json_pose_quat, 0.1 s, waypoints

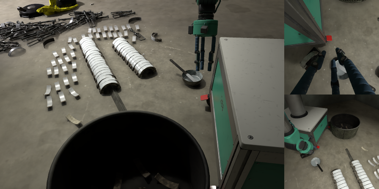R 302 -310 135, -4 46 -89, 83 51 23, 42. Camera 415 556 719, 14 -74 -66, -99 -15 -4
{"arm": {"position": [0.302, -0.310, 0.135], "rotation": [0.128, -0.450, -0.861, -0.202], "gripper": 0.042}}

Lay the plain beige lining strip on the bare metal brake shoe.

{"arm": {"position": [0.374, -0.273, 0.130], "rotation": [0.095, -0.393, -0.897, -0.178]}}
